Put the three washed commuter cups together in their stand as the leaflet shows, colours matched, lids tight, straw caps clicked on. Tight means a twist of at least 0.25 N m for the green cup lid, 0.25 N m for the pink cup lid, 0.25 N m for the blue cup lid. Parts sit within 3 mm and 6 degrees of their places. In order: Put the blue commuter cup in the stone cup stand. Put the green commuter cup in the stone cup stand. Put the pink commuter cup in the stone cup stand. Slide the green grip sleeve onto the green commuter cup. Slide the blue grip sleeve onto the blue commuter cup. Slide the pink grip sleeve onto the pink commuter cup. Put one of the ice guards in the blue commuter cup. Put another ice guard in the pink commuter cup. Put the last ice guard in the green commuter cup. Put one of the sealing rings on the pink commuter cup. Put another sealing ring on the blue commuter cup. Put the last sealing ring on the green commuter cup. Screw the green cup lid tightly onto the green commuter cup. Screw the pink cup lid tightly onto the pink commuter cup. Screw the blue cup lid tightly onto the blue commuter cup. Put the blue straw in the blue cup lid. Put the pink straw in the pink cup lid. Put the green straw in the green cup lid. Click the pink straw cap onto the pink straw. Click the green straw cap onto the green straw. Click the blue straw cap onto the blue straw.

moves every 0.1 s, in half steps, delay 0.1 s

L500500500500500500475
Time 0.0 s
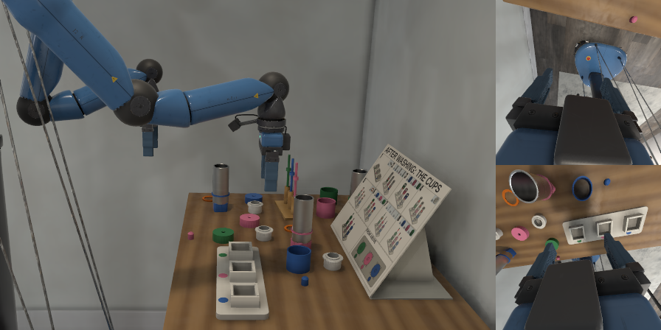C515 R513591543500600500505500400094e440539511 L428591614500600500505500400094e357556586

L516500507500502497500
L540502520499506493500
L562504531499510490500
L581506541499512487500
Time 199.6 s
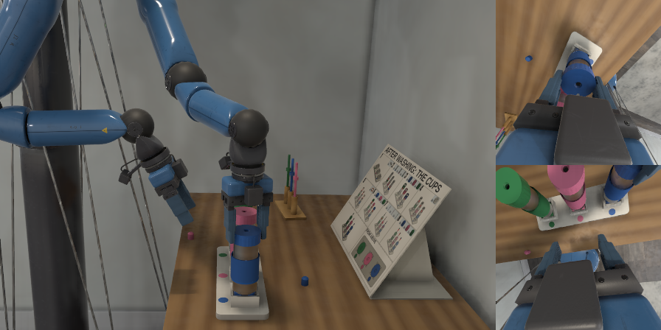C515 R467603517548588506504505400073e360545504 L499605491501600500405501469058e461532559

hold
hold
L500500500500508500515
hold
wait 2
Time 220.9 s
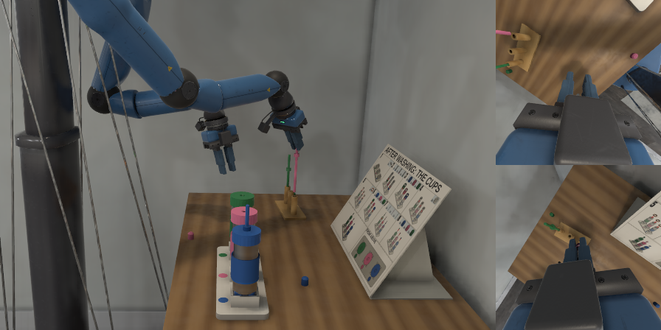C515 R538586621536585538573499431007e455538548 L490602610524597495416518449021e396554619

R470470408500506500500 L575472555493482501500
R468470401500506500500 L574472565492480500500
R465470401500506500500 L570472575487480496500
R465468401499508501500 L564474583484480493500
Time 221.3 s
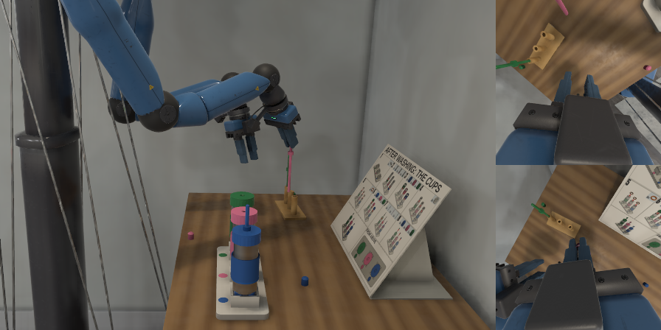C515 R532580603538585537570500428007e447547538 L504597621525596491423514437028e410558614

R465468401499508501500 L557474587484480490500
R465468401499506499500 L553474589482480487500
R465468401499506499500 L553478589479482487500
R465466401500508500500 L553482583479482490500
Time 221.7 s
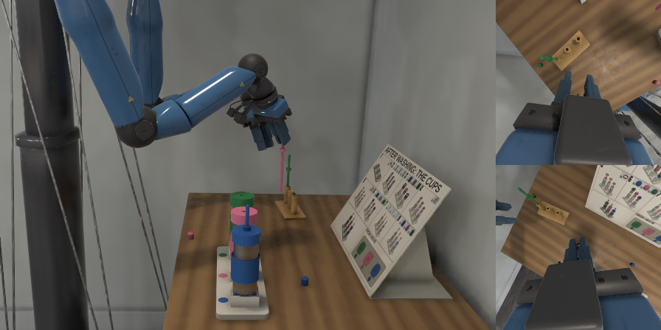C515 R524572581541585535566499425007e437554526 L517591641534592482435509425028e427560615

R467468400500508500500 L551488573479482490500
R465468398499506501500 L544504549483484492500
R464468400499506501500 L534518522487488493500
R463470398499508499500 L517516506493492496500
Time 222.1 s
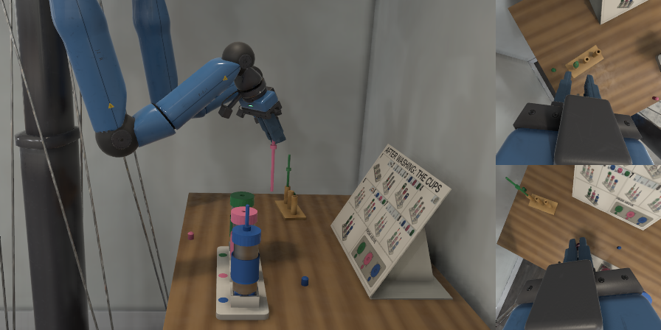C515 R515564556542585532562499421007e426558516 L529592654544586472445500416028e440559625

R461472397499508499500
R458474400499508501500
R458478400500508503500
R460484404500508503500
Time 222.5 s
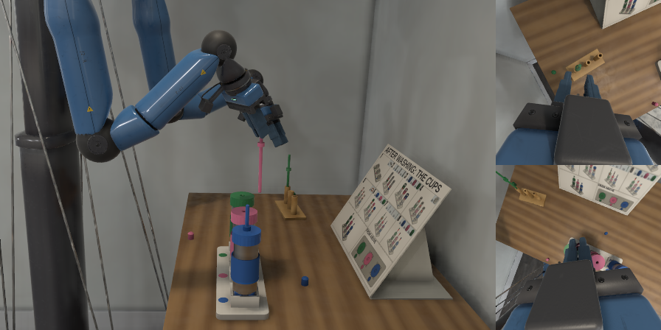C515 R506558534544584530557499418007e418559511 L529592654545585472447500415028e440559624

R463492413499508501500
R471510435499508501500
R481524462499506501500
R490518482499504501500
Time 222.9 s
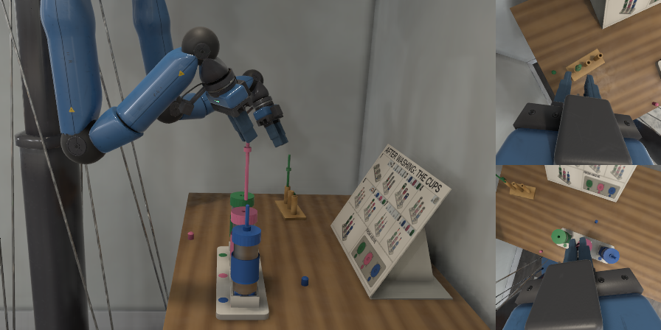C515 R499560520545585528552500415007e411560510 L529592654545585472447500415028e440559624

R497506494500502500500
hold
hold
R503508500 L508512494
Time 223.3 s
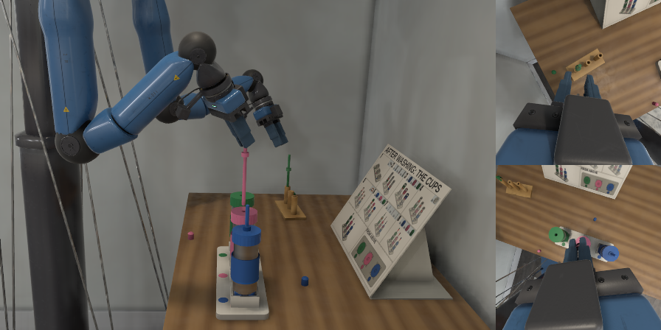C515 R499561519545585527552500414007e410560510 L529592654545585472447500415028e440559624

R504518499499500501500 L515524490499502501500
R504520499 L518530487
R501516499 L520534486500500500500
R500514500 L520538486
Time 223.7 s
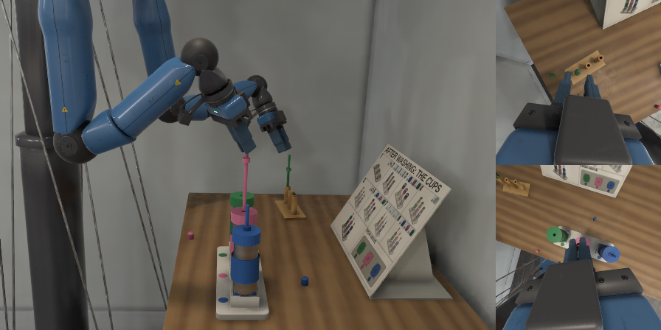C515 R500564519545585527552500414007e409560510 L532598652544585471446499416028e441559625

R500512500 L518538487
L514530491
L511520494
hold
